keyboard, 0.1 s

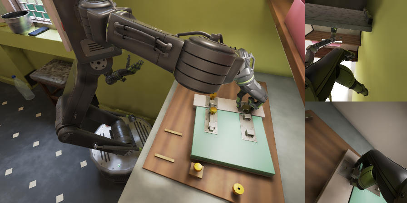R 361 487 436, -4 100 -5, 96 2 -28, 22, tips 15 21 125, 15 72 126, 7 43 69, -10 42 60, -22 40 54. L -131 547 919, 47 -73 50, -76 -3 65, 96, tips 15 12 123, 21 -106 124, 4 -106 125, -13 -107 122, -28 -104 102. Base. Camera 1344, -2 72 70, 100 3 0

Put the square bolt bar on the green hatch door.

R> middle -1 0 1 ring 0 0 2 little -1 0 1
